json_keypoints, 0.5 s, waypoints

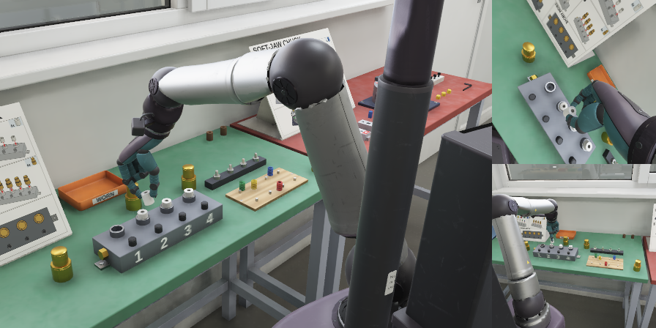R 506 232 111, -19 -17 -97, 72 64 -25, 7, tips 15 32 124, 16 64 125, 6 45 65, -10 41 58, -22 41 52. Base. Camera -397 541 644, 77 -47 -44, -51 -86 2
{"arm": {"points": [528.5, 252.1, 226.8, 496.2, 223.3, 114.0, 515.9, 240.9, 107.2], "thumb": [15.0, 32.1, 123.8], "index": [15.7, 63.8, 125.2], "middle": [6.4, 44.9, 64.5], "ring": [-10.3, 41.4, 57.7], "little": [-21.6, 41.3, 52.3]}, "base": [0.0, 0.0, 0.000]}

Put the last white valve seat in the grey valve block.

{"arm": {"points": [517.0, 331.5, 204.6, 485.2, 303.4, 91.9, 499.6, 316.2, 86.4], "thumb": [15.6, 37.4, 122.4], "index": [15.9, 58.3, 123.2], "middle": [6.4, 45.0, 64.5], "ring": [-10.5, 41.6, 57.6], "little": [-21.2, 40.8, 52.7]}}
